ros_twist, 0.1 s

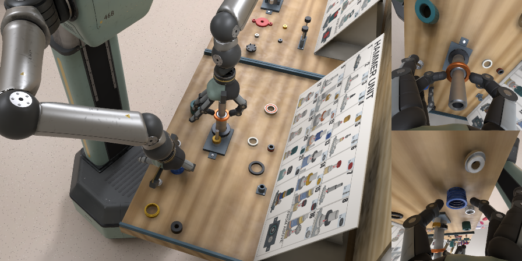R 453 -139 834, -15 38 -91, -94 -34 1, 52, tips 0 -36 145, 23 102 129, 0 34 147, -23 103 129. L 465 46 905, 0 -4 -100, 77 64 -2, 40, tips 0 32 130, 23 -78 145, 0 -26 131, -23 -84 143. Camera 1014 -663 1945, -42 46 -78, 74 67 0

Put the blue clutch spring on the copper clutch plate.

right_twist: {linear: {x: 0.000, y: 0.000, z: 0.000}, angular: {x: 0.00, y: 0.00, z: 0.00}}
right_gripper: {position: 0.053}
right_thumb: {thumb_x: 0.000, thumb_y: 0.000, thumb_z: 0.000}
right_index: {index_x: 0.000, index_y: 0.000, index_z: 0.000}
right_middle: {middle_x: 0.000, middle_y: 0.000, middle_z: 0.000}
right_ring: {ring_x: 0.000, ring_y: 0.000, ring_z: 0.000}
left_twist: {linear: {x: -0.001, y: 0.007, z: -0.005}, angular: {x: -0.43, y: -0.39, z: 0.00}}
left_gripper: {position: 0.025}
left_thumb: {thumb_x: 0.000, thumb_y: 0.000, thumb_z: 0.000}
left_index: {index_x: 0.000, index_y: 0.000, index_z: 0.000}
left_middle: {middle_x: 0.000, middle_y: 0.000, middle_z: 0.000}
left_ring: {ring_x: 0.000, ring_y: 0.000, ring_z: 0.000}
